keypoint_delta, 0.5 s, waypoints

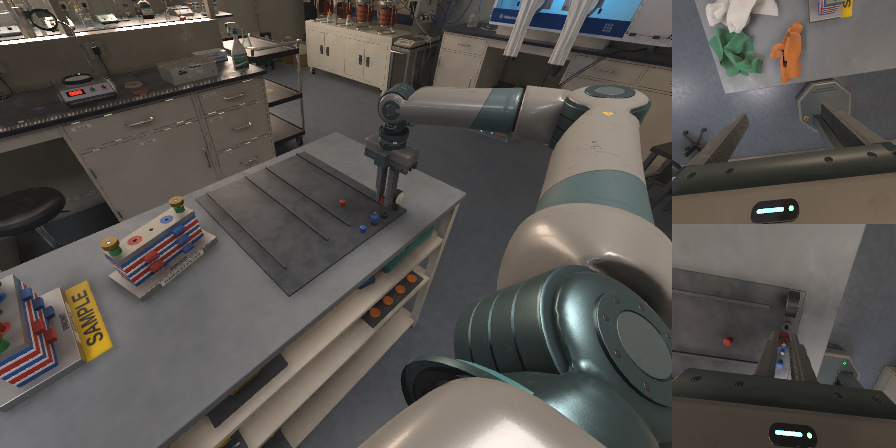R 133 497 644, 0 100 1, 70 1 -72, 18. L -502 189 -101, 1 100 0, 73 0 69, 128. Base. Head -43 42. Camera 570, 0 68 74, 100 0 0

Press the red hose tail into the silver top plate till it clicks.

R324422440506501490495500509 L499500500 B500500500 E501500
